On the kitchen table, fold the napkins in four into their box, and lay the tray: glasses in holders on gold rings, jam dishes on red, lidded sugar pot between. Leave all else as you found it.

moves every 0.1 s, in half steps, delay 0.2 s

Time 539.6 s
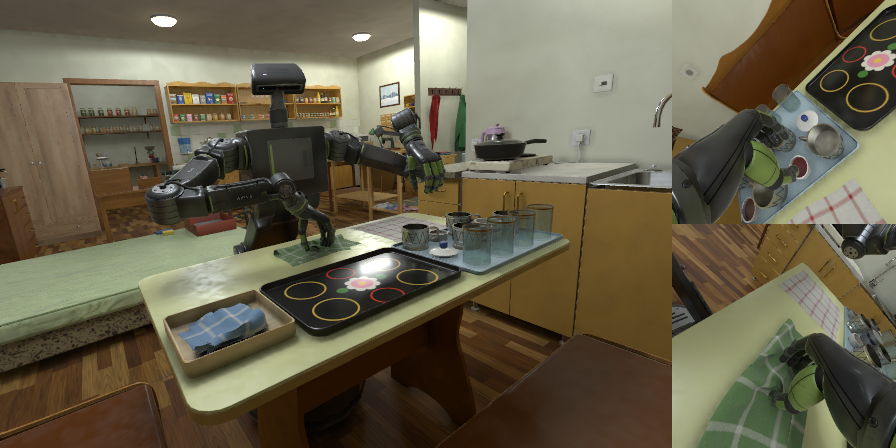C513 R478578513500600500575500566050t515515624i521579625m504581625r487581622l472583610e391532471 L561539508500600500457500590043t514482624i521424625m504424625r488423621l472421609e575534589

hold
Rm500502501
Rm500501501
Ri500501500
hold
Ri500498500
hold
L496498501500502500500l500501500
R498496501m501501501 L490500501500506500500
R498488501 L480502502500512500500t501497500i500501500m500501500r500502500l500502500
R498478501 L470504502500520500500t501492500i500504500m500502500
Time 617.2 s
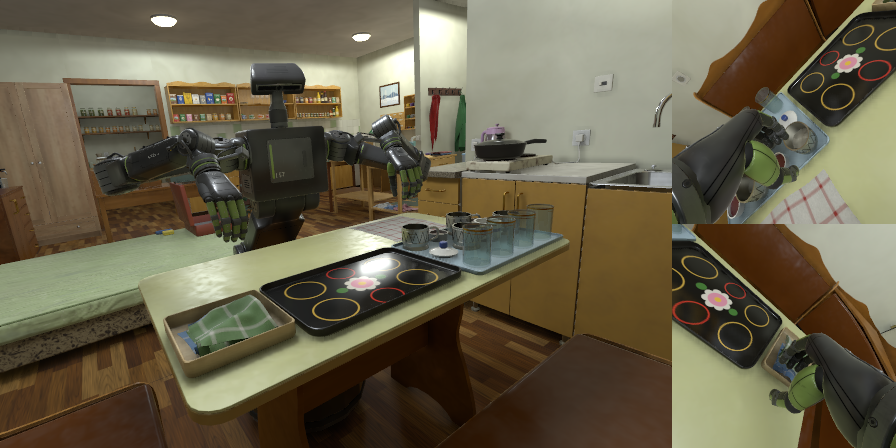C513 R442546439501600498564498423042t514518624i521576625m504576625r487577622l473578609e355514484 L546543512500600500462500592043t515482624i521424626m504424625r487424621l472422609e575533588

hold
hold
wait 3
R500500500
hold
hold
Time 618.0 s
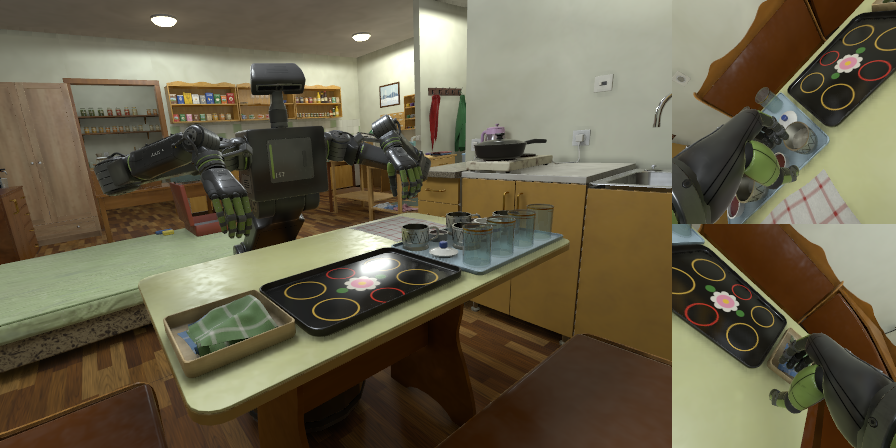C513 R443545441500600500565500424042t514518624i521576625m504576625r487577622l473578609e356514483 L546543512500600500462500592043t515482624i521424626m504424625r487424621l472422609e575533588

hold
B498502500
B490507500
R501496504 B479514500
B469521500
B460527500
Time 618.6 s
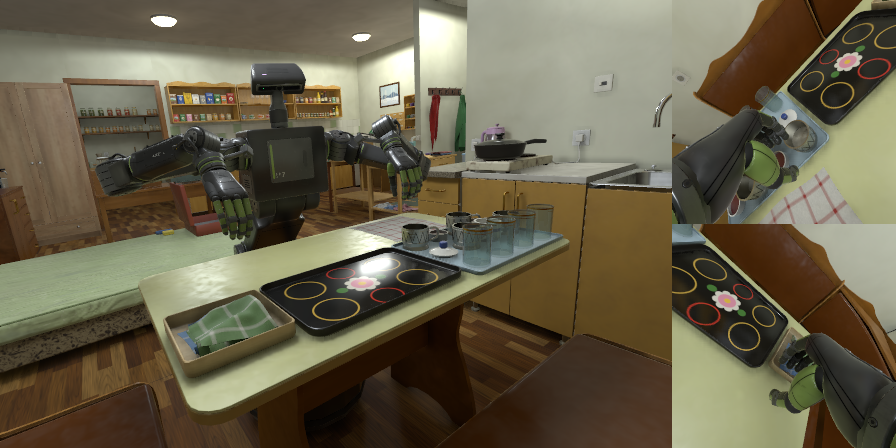C513 R443546445500600500565500424042t514518624i521576625m504576625r487577622l473578609e356514488 L546543516500600501462500592043t515482624i521424626m504424625r487424621l472422609e576533593

B453532500
B449535500
B447536500
B447535500
B450533500
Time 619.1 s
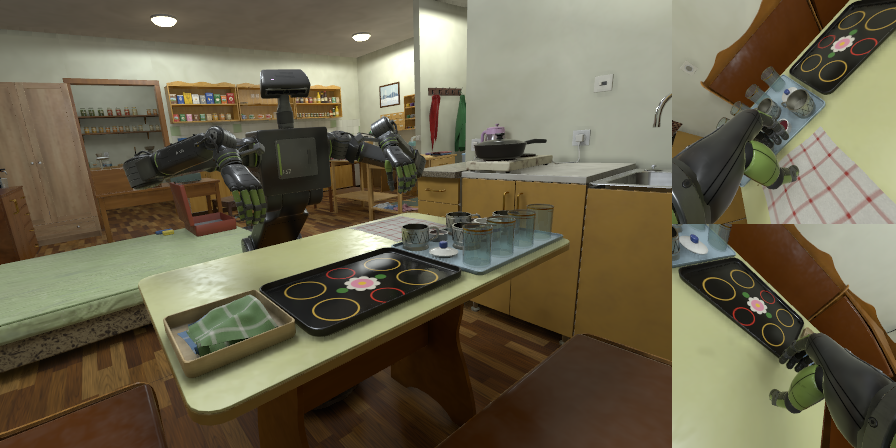C513 R445545476500600500565500424042t514518624i521576625m504576625r487577622l473578609e359514518 L549543547500600500462500592043t515482624i521424626m504424625r487424621l472422609e578533623

B456530500
B464525500
B473518500
B483511500
B493505500
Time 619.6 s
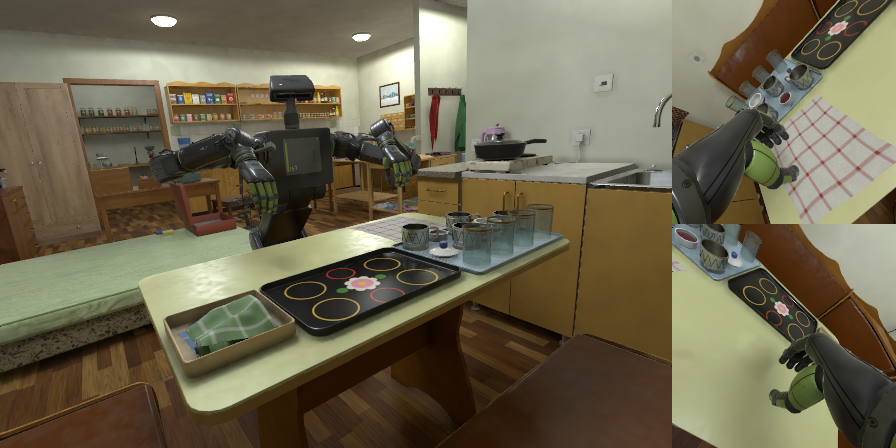C513 R448545502500600499565499424042t514518624i521576625m504576625r487577622l473578609e360514541 L551543573500600499462501592043t515482624i521424626m504424625r487424621l472422609e580533646

hold
hold
hold
hold
R501496504t501499500i500501500m500501500l500501500
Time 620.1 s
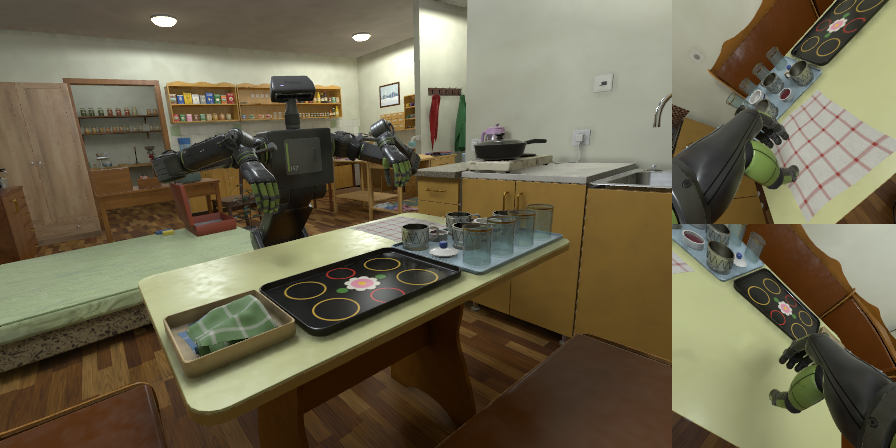C513 R448546504500600500565500424042t514518624i521576625m504576625r487577622l473578609e361514547 L551543575500600500462500592043t515482624i521424626m504424625r487424621l472422609e580533652

R509498508 L503500503
R521500511 L506502500t500501500i500499500m500499500r500499500l500499500
R540504521t500499500 L511504501
R557506532i500501500m500501500r501501500l500501500 L517506504i500499500r500499500l500499500
R573506540500498500500 L522508504500498500500t500501500
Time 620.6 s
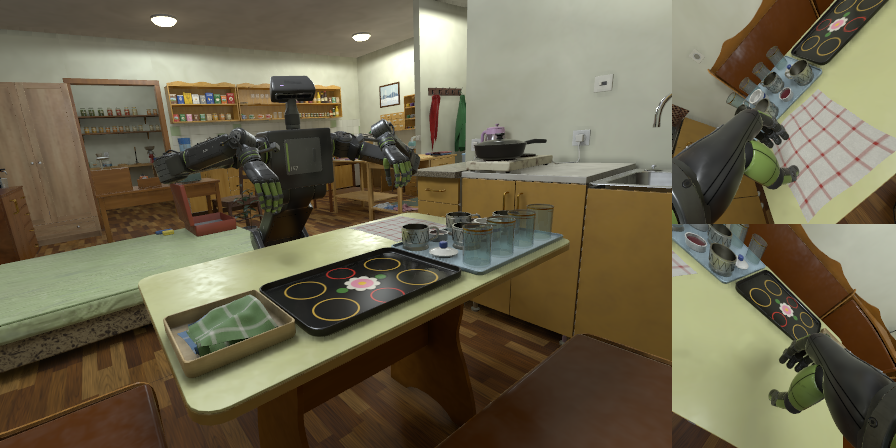C513 R451546506500600500564500424044t515517624i521576625m504576625r487577622l472579609e362514545 L551543575500600500462500592044t515483624i521424626m504424625r487423621l472421609e580533652

R584506544t500499500r500501500l500501500 L524510503t500501500i500499500m500499500r500499500l500499500
R586508544 L524510503500498500500
R584508544t500499500i500501500m500501500r500501500l500501500 L524510503t500501500i500499500r500499500l500499500
R583508546t500499500e583510470 L521510503500498500500
R583508546500498500500t500499500r500501500l500501500 L521510503t500501500i500499500m500499500r500499500l500499500
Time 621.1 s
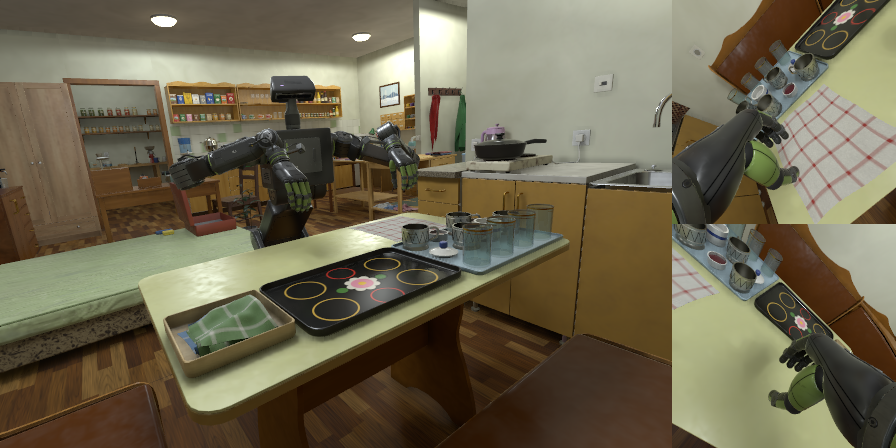C513 R471548517500600500565500424046t515516624i521577625m504577625r487578622l472580609e379519536 L558546576500600500460500592046t515484624i521423626m504422625r487422621l472420609e581533657

R585508545t500499500 L524510503499498498500
R585508545t500499500i500501500m500501500r500501500l500501500 L524512503t500501500i500499500m500499500r500499500l500499500
R584508544t500499500 L523510501498498501500
R585508545499498498500t500499500i500501500r500501500l500501500 L523510501t500502500i500499500m500499500r500499500l500499500
R585508545t500499500 L521510503500498500500
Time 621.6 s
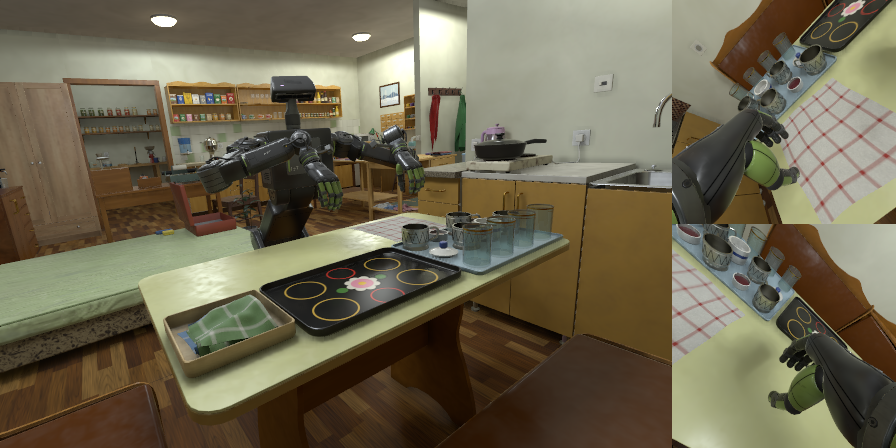C513 R494551529499600500566500425048t515515624i521578625m504579625r488579622l472581609e403522530 L564550576500600500459500591048t515485624i521422626m504421625r487421621l472419609e581533662

R582508545t500499500i500501500m501501500r500501500l500501500e590498509 L521510503i500499500r500499500
R581510543500498500500 L523510501
R578512543t500499500m500501500 L520514501500498500500i500499500m500499500r500499500l500499500
R567518537 L516520500
R553526528 L514526501
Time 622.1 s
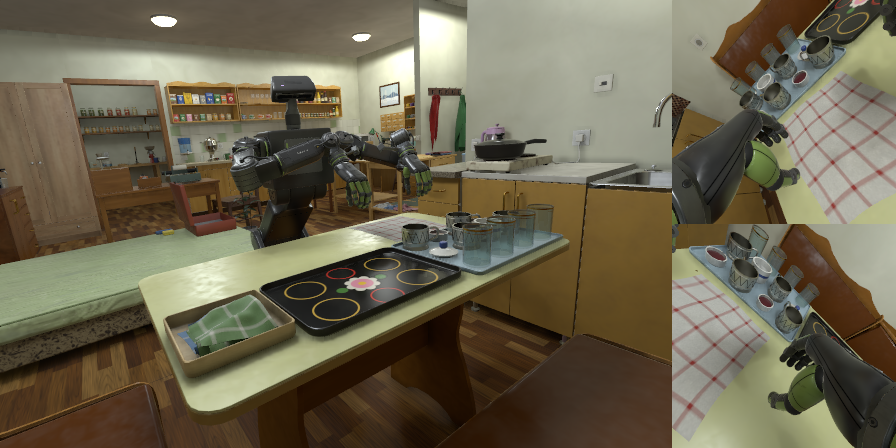C513 R517554541499600500567500426050t515514624i521580625m504580625r488580622l472582609e428523532 L571553576500600500458500591051t515486624i521420626m504420625r487420621l472418610e581533666

R538538519 L510536499
R527544513 L507544499
R518544508 L504544499
R514540507 L503538500
R510528505 L501528502
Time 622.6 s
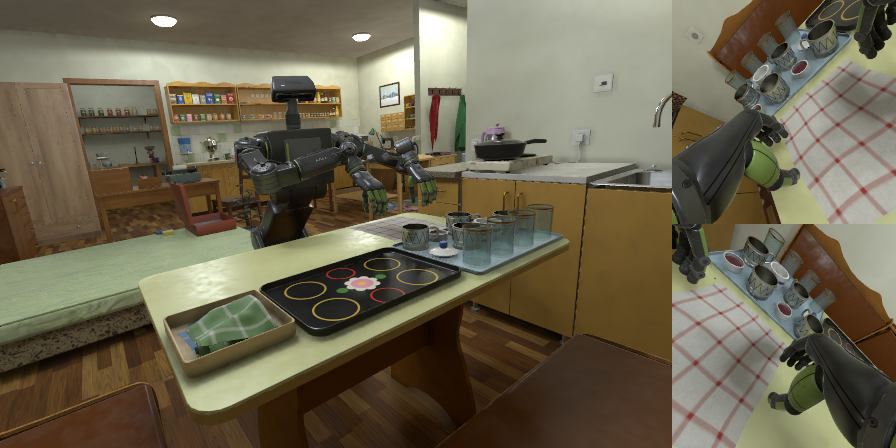C513 R530564546499600500567500426051t515514624i521580625m504580625r488580622l472582609e441527538 L574563576500600500457500591051t515486624i521420626m504420625r487419621l472417610e580535670

R504516505 L501516502
R498506501 L500506500
L497500500
hold
hold
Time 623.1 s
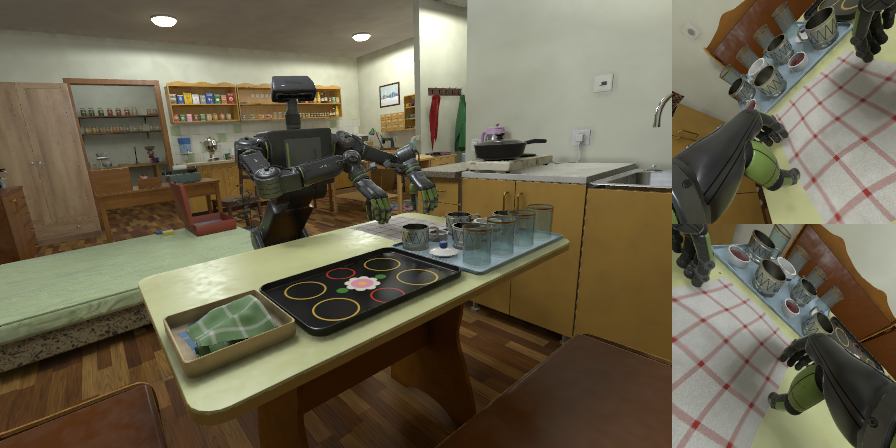C513 R532570547500600500567500426051t515514624i521580625m504580625r488580622l472582609e443531540 L575569576500600500457500590051t515486624i521420626m504420625r487419621l472417610e579537672

hold
hold
hold
R496496498
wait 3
R498502501e502494499 L497500500
R497504500 L497504500
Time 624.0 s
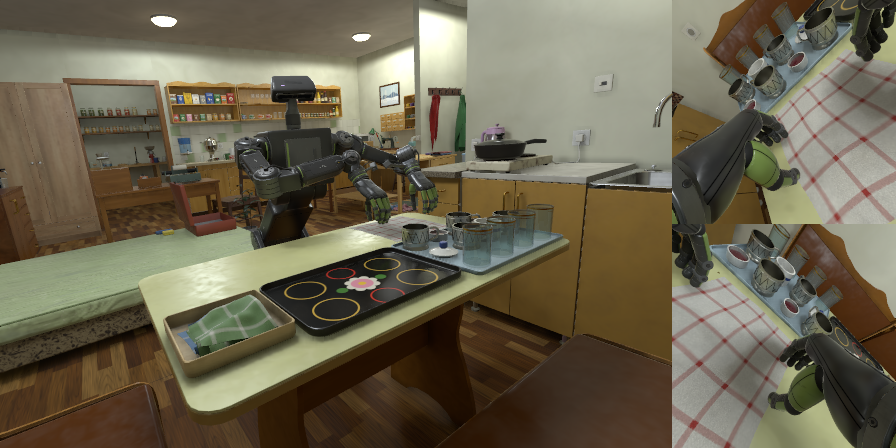C513 R531569547500600500567500426051t515514624i521580625m504580625r488580622l472582609e443531539 L575569576500600500457500590051t515486624i521420626m504420625r487419621l472417610e579537672

R497510500 L497510500
R497516500 L497514500499498498500
R498522501499498498500 L499518498
R499524498 L499522498
R497522500 L499520498
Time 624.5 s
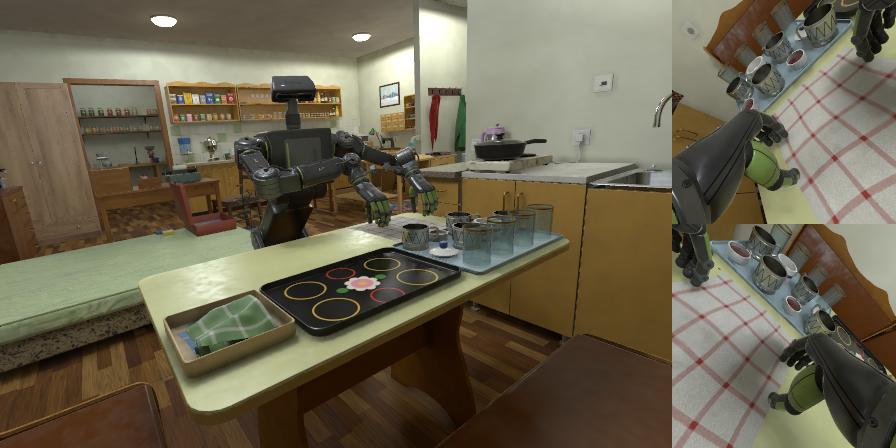C513 R531573547500600500567500426051t515514624i521580625m504580625r488580622l472582609e442532539 L575572576500600500457500590051t515486624i521420626m504420625r487419621l472417610e578538672

R497518500 L500516500
R498512501 L497510500
R498506501 L497506500
hold
hold
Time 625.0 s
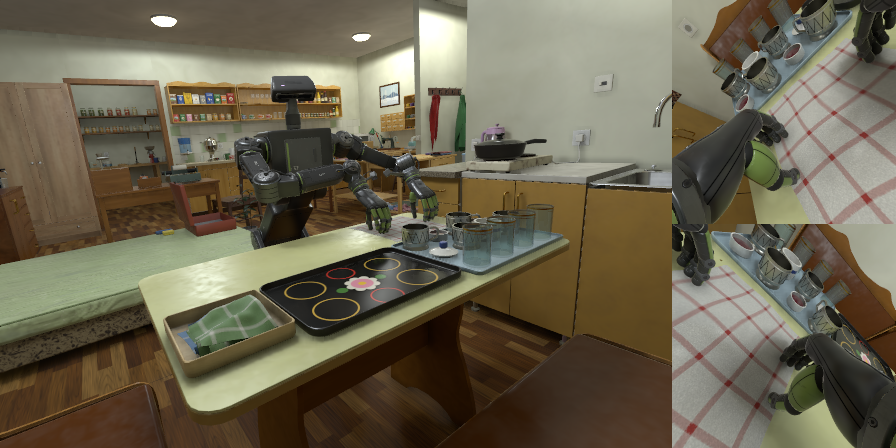C513 R531578547500600499568499427051t515514624i521580625m504580625r488580622l472582609e441535540 L575577575500600499457501590051t515486624i521420626m504420625r487419621l472417610e577540672

hold
R498502501 L498500501
R498506501 L498506501
R498510501 L498508501
R497510500 L497508500
L497510500
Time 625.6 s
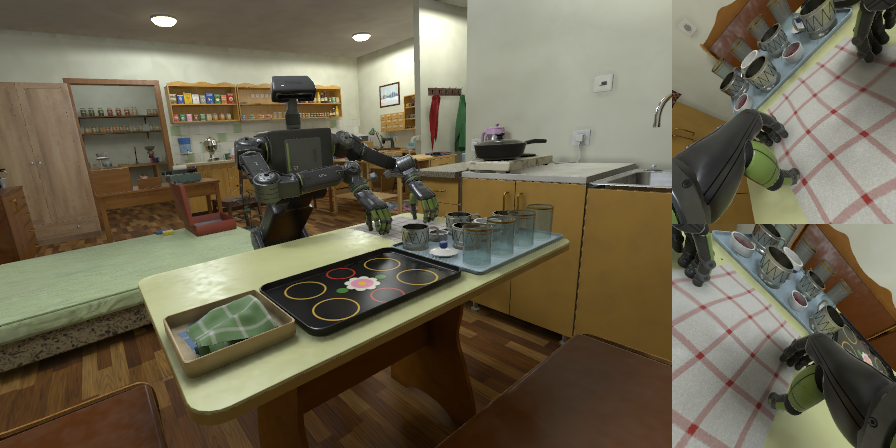C513 R532579547500600499568499427051t514513624i521580625m504580625r488580622l472582609e441535540 L575578575500600499457501590051t515486624i521420626m504420625r487419621l472417610e577540673

Rt501500500 Lt501500500
hold
L497508500m501500500
R497508500t502500501 Li500499500
R497506500m501500500 L497506500
Lm500499501
hold
Rt502499500 Li500498500
Rm499500500 Lt501499500
hold
Lt502499500
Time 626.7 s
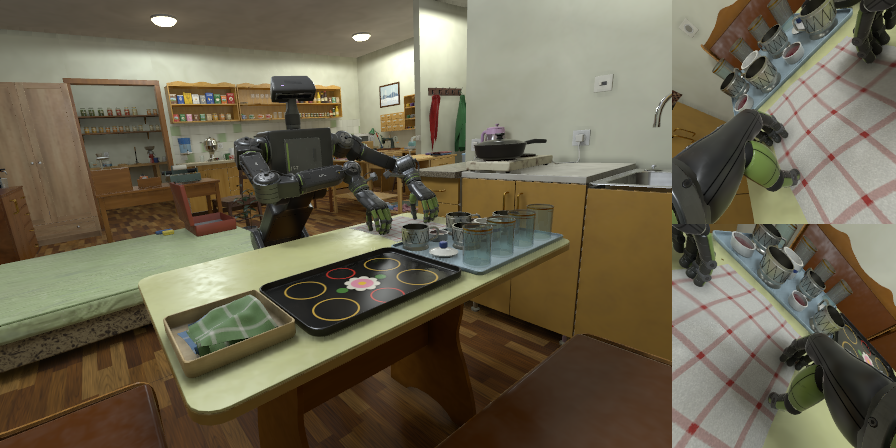C513 R532579547500600500568500427051t514514624i521580625m504580625r488580622l472582609e442535540 L575578575501600499457501590052t515487624i521419625m504420625r487419621l472417610e577540672

R497508500501500502500t503499500 Li500501500
Lm499498501
hold
Ri500501500
hold
Rm501501501 L497508503t501499500
Rt501500501 Lm500497500
Lm500497501
hold
R497508500 Lt501499501
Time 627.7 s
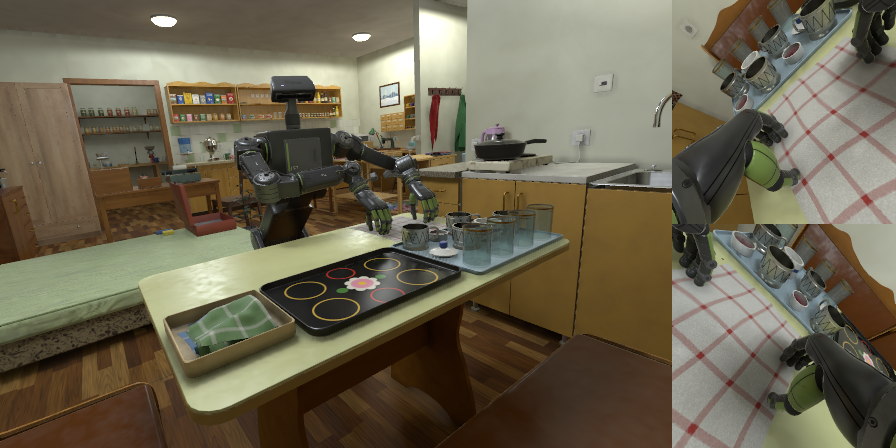C513 R532579547500600500568500427051t516513625i521580625m504580625r488580622l472582609e442535541 L575578575501600499457501590052t515486624i521420625m504420625r487419621l472417610e577540673

Rm500501500
hold
L497506500t501500500
hold
Rt500504499i500495500m500495500r500495500l500496500 Lt500495500i500505500m500505500r500505500l501504500
R497506500 Lm500505500
Rt500505500i500495500r500495500l500496500 L498508501i500505500m500505500r500505500
Rt500504500i500495500m500495500r500495500l500496500 Lt500495500i500505500m500505500r500505500l500503500
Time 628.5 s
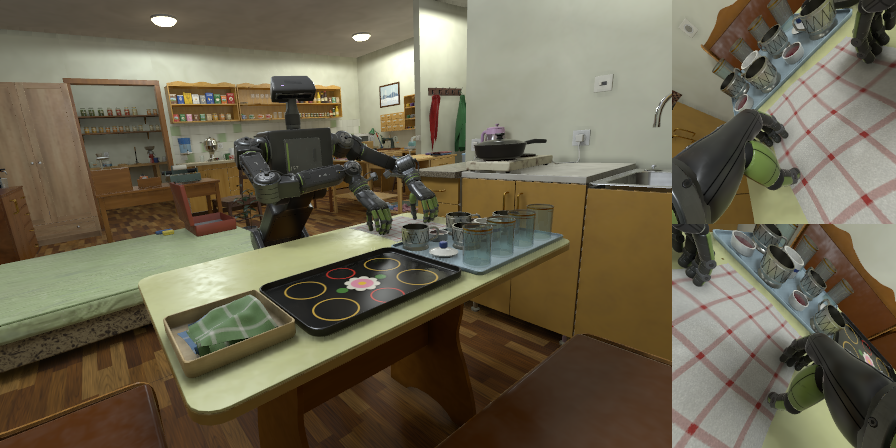C513 R532579547500600500568501427049t515514625i521578625m504578625r488578622l472580609e442535541 L575578575501600499457501590049t515485625i521422625m504421625r487422621l473419610e577540672

R496508501501502502500t500504500i500495500m500495500r500495500l500496500 Li500505500m500505500r500505500l500503500
Rt500504500i500495500m500495500r500495500l500495500 L497506500t500495500i500505500m500505500r500505500l500503500
Rt500505500i500495500m500495500r500495500l500495500 Lt500494499i500505500m500505500r500505500l500504500
R496508498t500505500m500496500r500495500l500495500 Lt500494499i500505500m500505500r500504500
Rt500505500i500495500m500495500r500495500l500495500 Lt500493500i500505500m500505500r500504500l500504500
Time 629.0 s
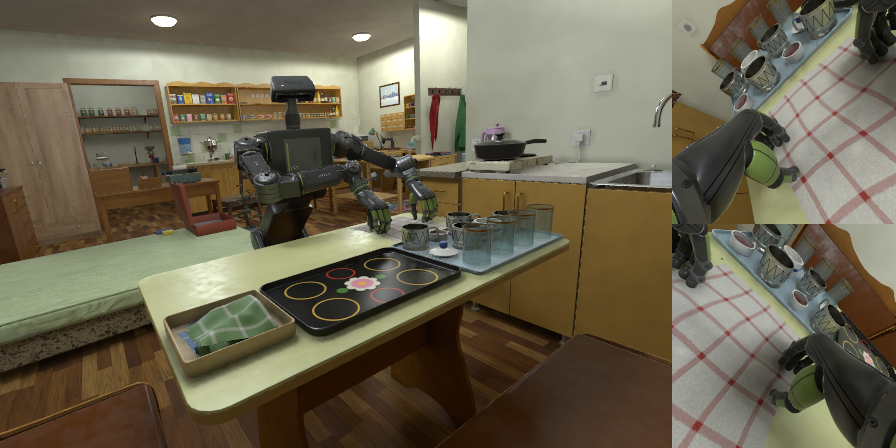C513 R532579547500600500568501426037t515519624i521572625m504571625r488570622l472573609e442535541 L575578575500600500457501590038t515483625i521430625m504429625r487430621l473424610e577540672

Rt500505500i500495500m500495500r500495500l500495500 L497506503i500505500m500505500r500504500l500504500
Rt500506500i499495500m500495500r500495500l501495500 Lt500495500i500505500m500505500r500504500l500504500
Rt500506500i499495500m500495500r500494500l501494500 Lt500494500i500506500m500505500r500504500l500505500
Rt500506500i500495500m500495500r500494500l500494500 Lt500494500i500506500m500505500r500504500l500505500
Rt500507500i500495500m500495500r500494500l500495500 L498508501t500494500i500506500m500505500r500504500l500505500
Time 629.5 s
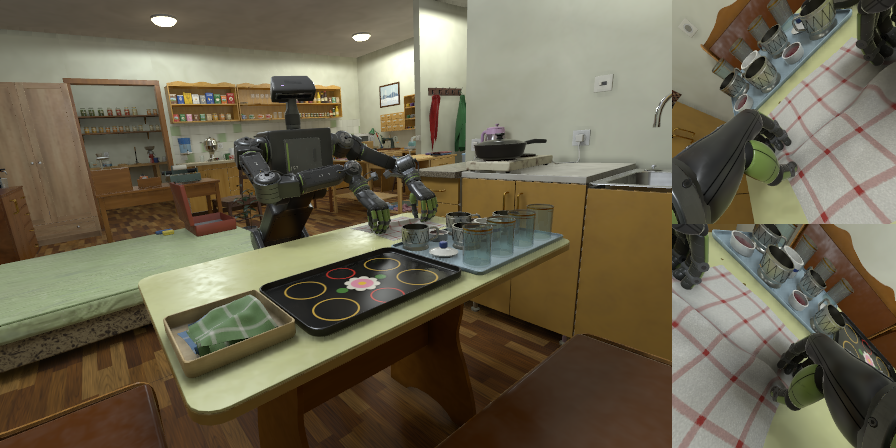C513 R532579547500600501568501426026t515524625i521565625m504563625r488562622l472565609e442535541 L575578575500600499457501590024t515476625i521437626m504436625r487436621l473430610e577540672

Rt500507500i500494500m500495500r500494500l500495500 L498508501t501494500i500506500m500505500r500505500l500506500
Rt500507500i500494500m500495500r500494500l500494500 Lt501493500i500507500m500505500r500505500l500506500
Rt501507500i500494500m500495500r500494500l500494500 Lt501493500i499508500m500505500r500505500l500506500
R496508498t501508499i500493499m500495500r500494500l500494500 Lt500493499i499509498m500506499r500505500l500506500
Rt501508499i500493499m500495500l500494500 L497508503t500492499i500509497m500506499r500505500l500506500
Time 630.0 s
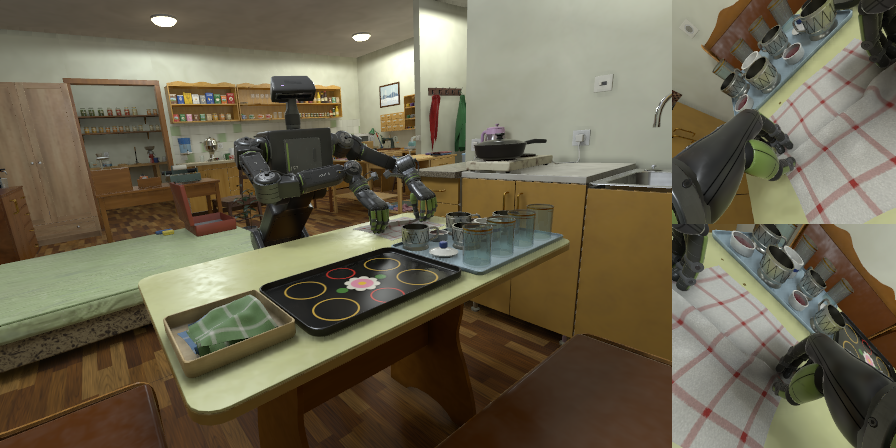C513 R532579547500600501568501426009t514532625i521557626m504555625r488552622l472555610e442535541 L575578575501600498457502590008t515467625i522445627m504444626r487444621l472440610e577540672

Rt500507499i500493499m500495500 Lt500497499m500506499r500505500l500506500
R496508498500500500500t500502499m500494499 Li500503499m500506500r500505500l500506500
Ri499494498m500499499 Lt500495499i499504499m500501500r500504500l500505499
Rt501511497m500497498 Lt501488497i499507498m500501499
Rt501518495i499493497m500496498 Lt502481494i498510496m500502497
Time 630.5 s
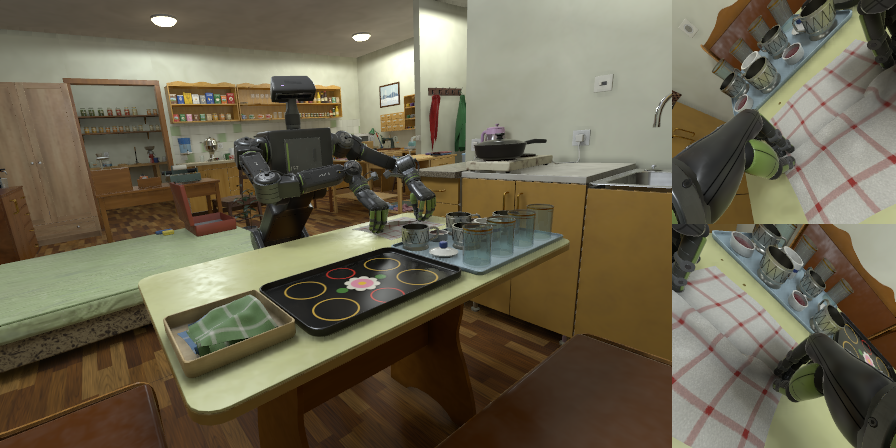C513 R532579547500600501568500426003t515533625i522552626m504550626r488548622l472549610e442535541 L575578575500600499457501590002t515468625i522451625m504450626r487451622l472449610e577541672

Rt502523493i499491497m500494498 Lt502477492i498512495m500504497
Ri499491496 L500506503
hold
Ri498490496
Rm501494497
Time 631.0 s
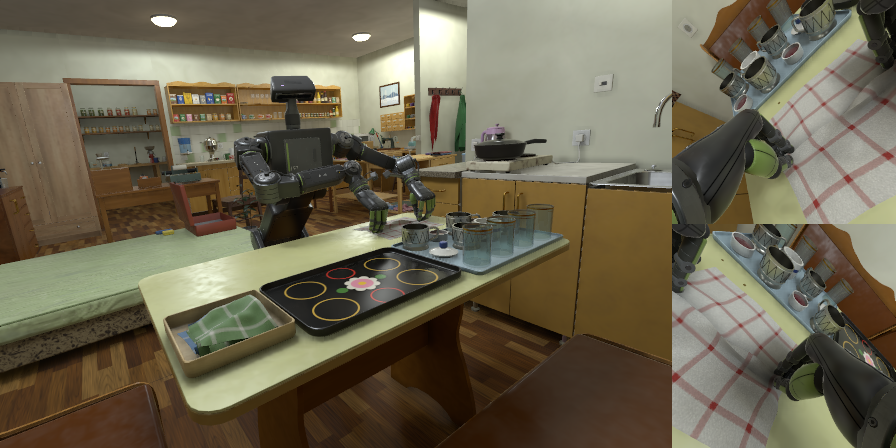C513 R532579547500600501568500426000t515537625i522551626m504551626r488548622l472549610e442535541 L575578575500600499457501590000t512464624i522452625m503449625r487453622l472451609e577541672

L501506502
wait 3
R495506497 L498504501
R495502497 L498500501
R495496497498500501500 L498492501
R496486498497500500500 L497484500m501505498
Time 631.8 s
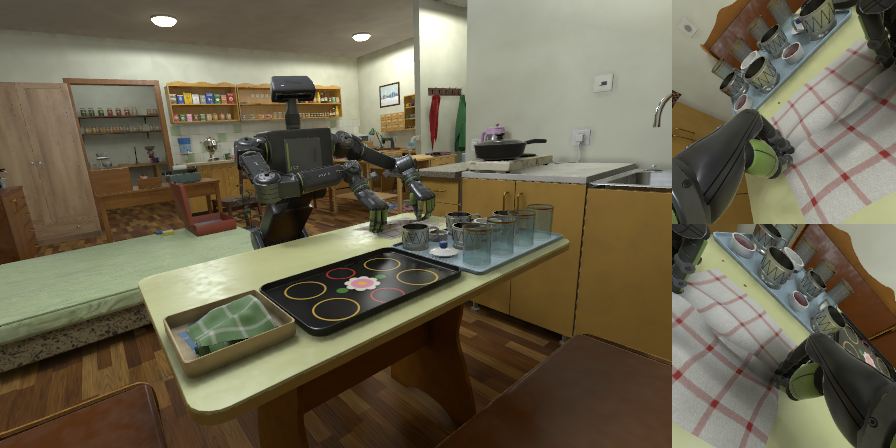C513 R532579547500600501568500426000t515538625i520551626m504551626r488548622l472549610e442535541 L575578575500600499457501590000t512464624i522452625m503449625r487453622l472451609e577541672

R499472498496502498500 L494470500497500497500
R498460501495502497500 L493460498495502497500
R498452504495500497500t502519493 L494450500495502497500
R498446501495500494500 L496446501495500497500
R498442501495500494500 L496440501493500495500
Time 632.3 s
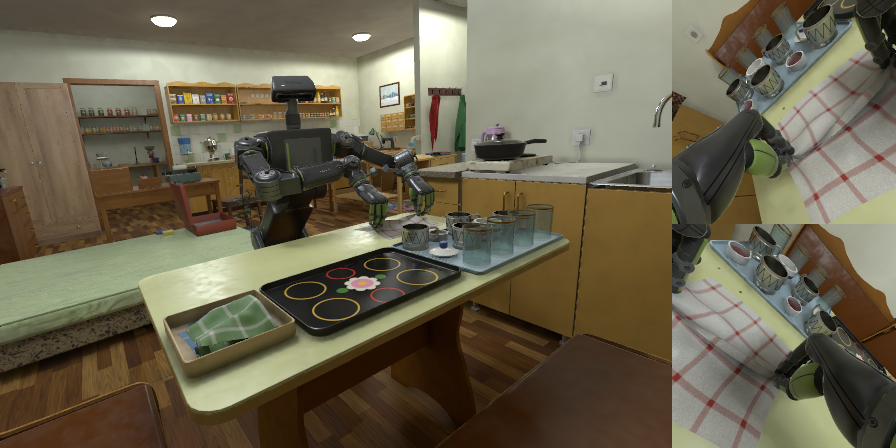C513 R532571547502600497567497426000t515538625i520551626m504551626r488548622l472549610e443532540 L574570575502600497457504590000t512463624i521453624m504450625r487453622l472451609e578538672

R496440501493500495500e503470492 L496438501492500497500
R494440500493500495500e503468492 L493440498492500497500
R490444495492500494500e496470490 L489444494492500497500
R483454483495500494500e484480488 L480452483492500497500
R472462471495500494500 L471464470495500497500
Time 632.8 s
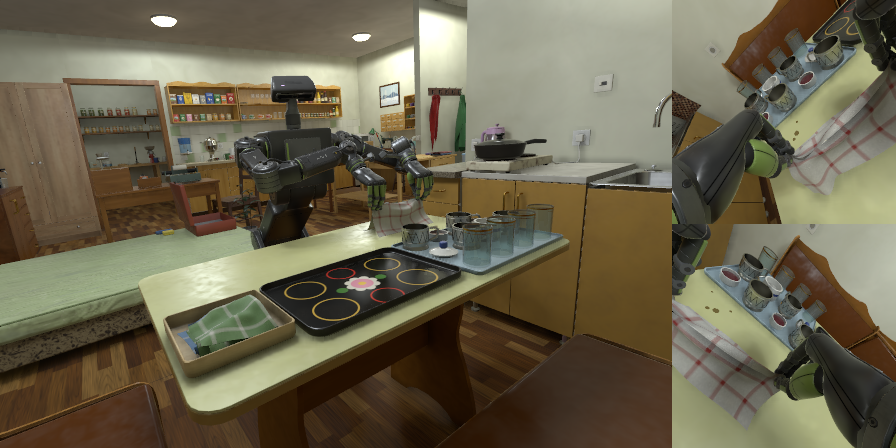C513 R532556546507599491567489427000t515538625i520551626m504550626r488548622l472549609e442525537 L573555574505599489457512590000t512463624i521453624m504450625r487453622l472451609e580535671

R462472459495500494500 L460474458495500497500
R455480452496500495500 L454480450495500497500
R448484447496500495500 L449484449495500497500
R447488446495500497500 L448486447495500497500
R447490446495500497500e431494486 L445490444495500497500
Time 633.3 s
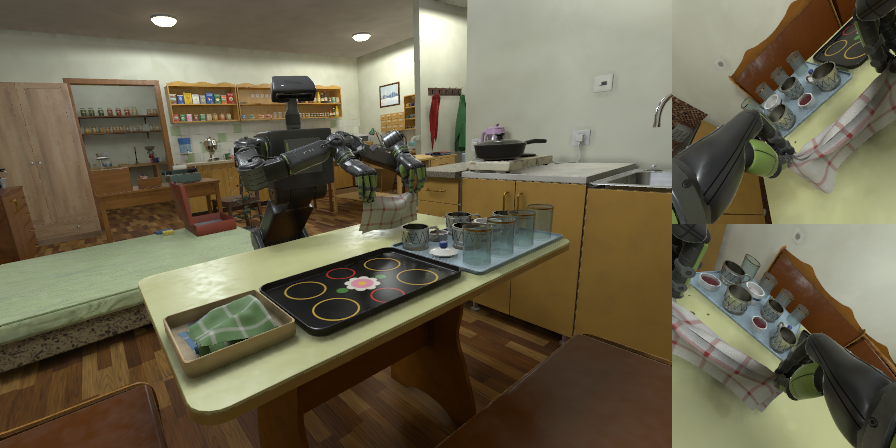C513 R524550537511599487566483427000t515538625i520551626m504550626r488548622l472549609e433523534 L565549564508598485458517589000t512463624i521453624m504450625r487453622l472451609e579538659

R445492444497500497500e428492488 L444492443495500497500
R443496444497500497500 L443494444496500498500
R441498442497500497500 L441496445496500498500
R440498444 L441498442496500498500
R439498442497500497500 L441500442496500498500
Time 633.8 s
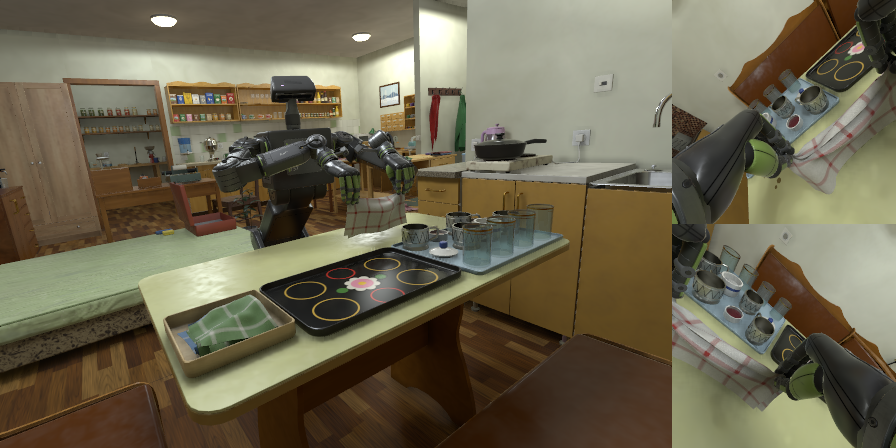C513 R509548521514598483566478428000t515538625i520551626m504550626r488548622l472549609e415522530 L551547549510598481458522588000t512463624i521453624m504450625r487453622l472451609e573542638

R440498441 L441498442496500498500
R441500442496500498500 L441498442496500498500e461494438
R440498441 L441498442496500498500
R442498440497500497500e444488512 L443498444496500498500
R449498441497500497500 L450498443496500498500
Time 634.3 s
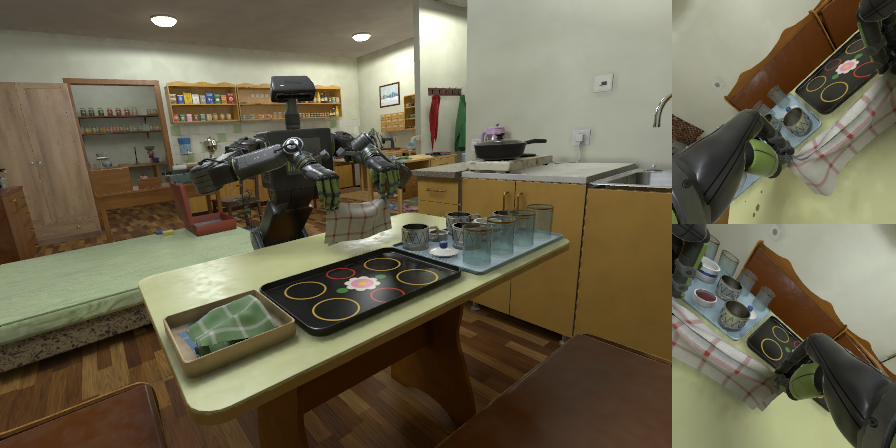C513 R494548505516597481565475429000t515538625i520551626m504550626r488548622l472549609e396523531 L535547532511597478458525587000t512463624i521453624m504450625r487453622l472451609e563542620

R457498442496500498500 L456498440496500498500
R467500441495500497500 L466500440495500497500
R474500437496500495500 L476500439493500498500
R479500436496500495500 L481500439493500498500
R483500441495500497500 L484500439493500498500
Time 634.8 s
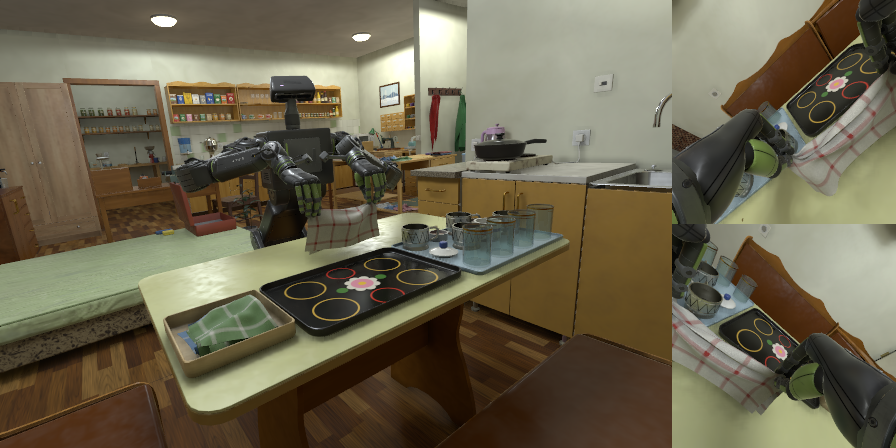C513 R481548486519596478564471429000t515538625i520551626m504550626r488547622l472549609e384521535 L523547513513596474459529586000t512463624i521453624m504450625r487453622l472451609e549539604

R488502444495502497500 L490500443493500498500
R495502446 L496502447
R503502449497500497500 L505504451496500498500
R510502454 L513504454e481478482
R514504461 L515504460e485478483
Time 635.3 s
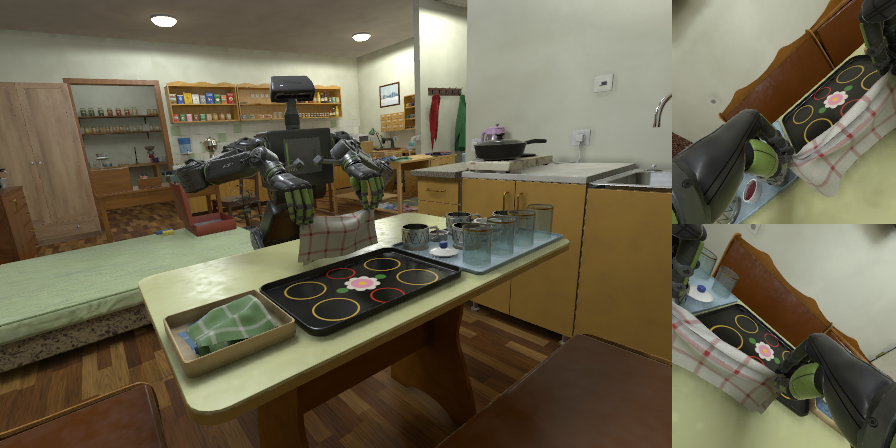C513 R479549471522595476563467430000t515538625i520551626m504550626r488547622l472549609e385521534 L520548499515595471459532585000t512463624i521453624m504450625r487453622l472451609e541536598

R515504468 L516502467e491476487
R511502479 L513502478e496478490
R508498488 L508498488e500480494
L503500497
R501496502
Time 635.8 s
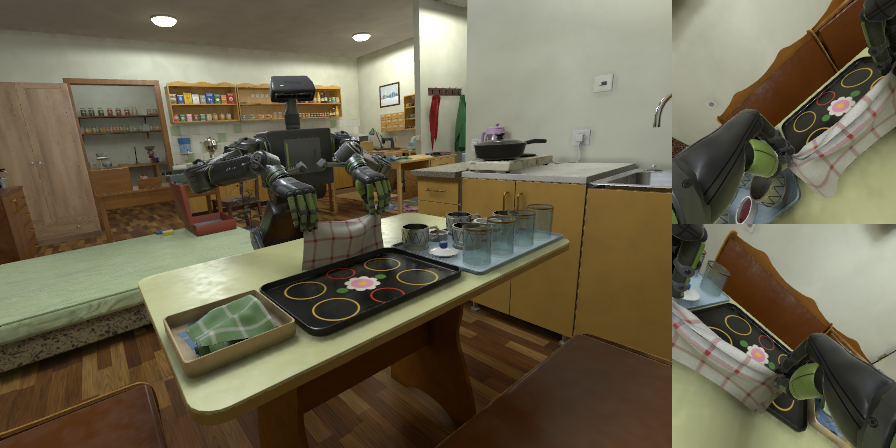C513 R482551462522594475563466430000t515538625i520551626m504550626r488547622l472549609e392522532 L524550489515594470459534585000t512463624i521453624m504450625r487453622l472451609e538530594

hold
hold
hold
hold
R501498504 L503496503
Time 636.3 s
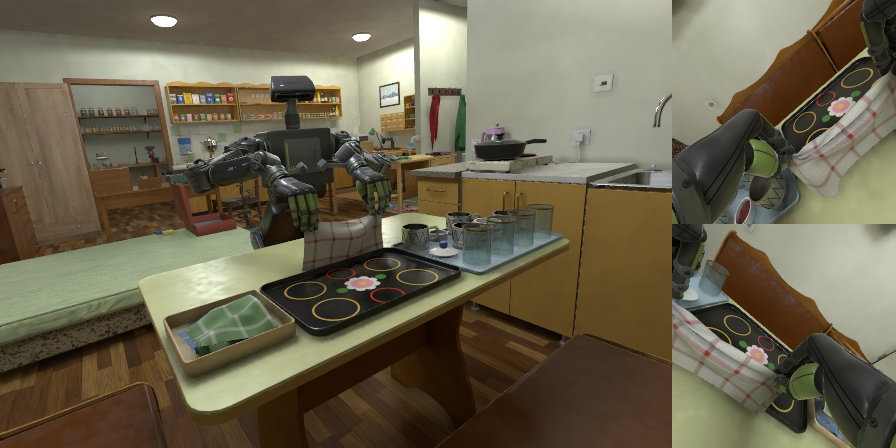C513 R482551461522594475563466430000t515538625i520551626m504550626r488547622l472549609e393522532 L524550489515594470459534585000t512463624i521453624m504450625r487453622l472451609e538529593

R502496506
L503496503
R503496503
hold
hold
hold
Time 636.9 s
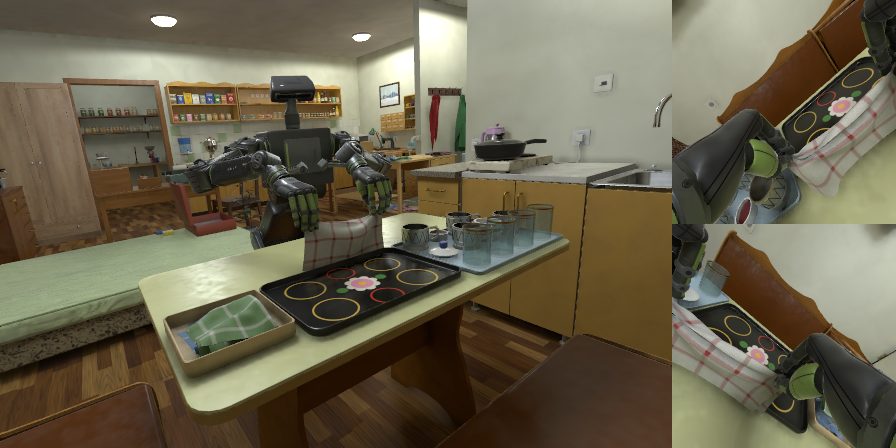C513 R483551462522594475563466430000t515538625i520551626m504550626r488547622l472549609e393522532 L524550489515594470459534585000t512463624i521453624m504450625r487453622l472451609e538529593

R498500507 L498502507
R496504511 L496506511
R495512515 L493512517
R492516521 L490516522498502501500
R487518530500498500500 L485520529
R484516536e468500509 L482518534
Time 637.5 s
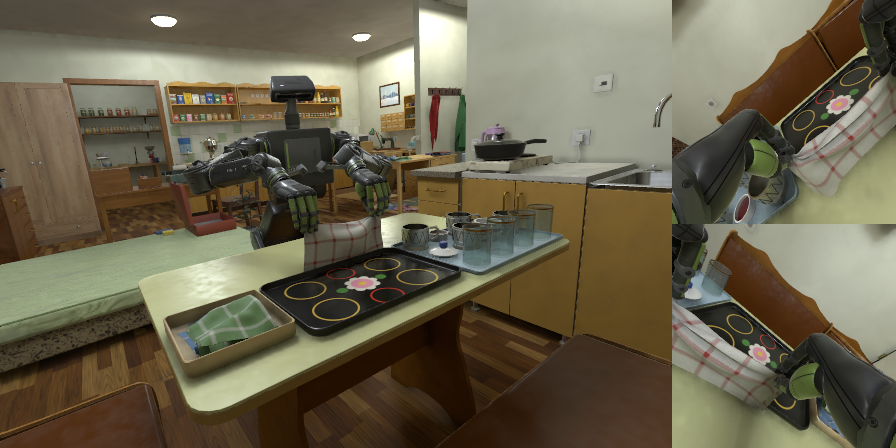C513 R482553464522594475563466430000t515538625i520551626m504550626r488547622l472549609e392523532 L523552491515594469460534585000t512463624i521453624m504450625r487453622l472451609e539531594

R480512541e465500512 L478514541
R477508544 L477510544
R476508545 L476508545
R476510545500500500500 L476510545
R476510545499500498500 L474510547499500498500
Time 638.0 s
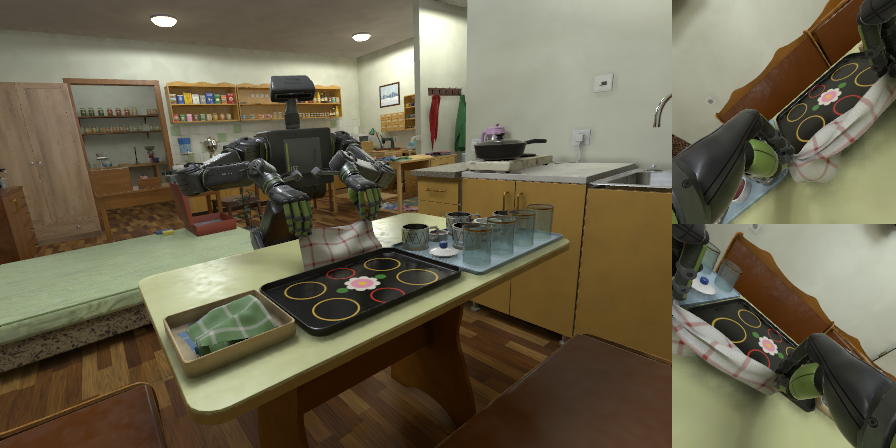C513 R476558475523594475564466431000t515538625i520551626m504550626r488547622l472549609e381524537 L517557502514594469460534585000t512463624i521453624m504450625r487453622l472451609e543539600

R476512545499500498500 L476512545
R476514545499500498500 L476514545497500500500e508518515
R477516544497500497500 L476516545497500500500
R479516543496500498500 L477516544496500498500
R478516541496500498500 L478518541
